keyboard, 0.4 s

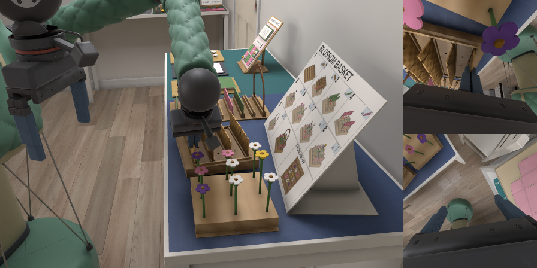R -224 250 469, 0 100 0, -26 0 -97, 110. L -33 435 743, -10 87 49, -98 0 -20, 2. Camera 516, -1 48 87, 100 3 0

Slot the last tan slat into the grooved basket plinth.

L> s1 x1
